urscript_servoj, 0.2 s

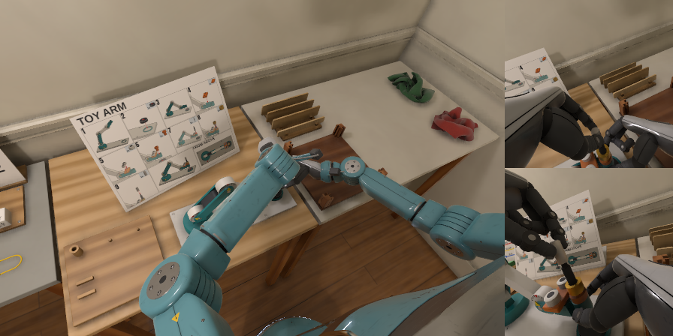R joints 22 18 -23 68 88 -36 -4, 532 -95 73, 1 87 -49, 100 -1 0, 11, tips 15 27 124, 15 63 125, 7 45 63. L joints 56 8 -69 83 23 -62 78, 533 -85 171, 0 -43 -90, -100 1 -1, 1, tips 18 -34 123, 18 -57 125, 6 -45 62. Torso joints 381. Base. Camera 181 235 771, 49 -33 -81, -47 -88 7
servoj([0.3882, 0.3089, -0.3948, 1.1841, 1.5328, -0.6320, -0.0711]) # right
rq_move(224) # right
set_thumb([0.015, 0.027, 0.124]) # right
set_index([0.015, 0.063, 0.125]) # right
set_middle([0.007, 0.045, 0.063]) # right
servoj([0.9826, 0.1424, -1.2054, 1.4514, 0.4070, -1.0766, 1.3663]) # left
rq_move(251) # left
set_thumb([0.018, -0.034, 0.123]) # left
set_index([0.018, -0.057, 0.125]) # left
set_middle([0.006, -0.045, 0.062]) # left
set_torso([0.381])
set_base([0.000, 0.000, 0.0000])

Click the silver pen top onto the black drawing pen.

servoj([0.3885, 0.3094, -0.3952, 1.1850, 1.5325, -0.6323, -0.0694]) # right
rq_move(255) # right
set_thumb([0.017, 0.041, 0.120]) # right
set_index([0.017, 0.050, 0.121]) # right
servoj([0.9748, 0.1407, -1.2076, 1.4411, 0.4000, -1.0642, 1.3660]) # left
rq_move(255) # left
set_thumb([0.020, -0.056, 0.115]) # left
set_index([0.020, -0.034, 0.115]) # left
set_middle([0.006, -0.045, 0.063]) # left
set_base([0.000, 0.000, -0.0003])
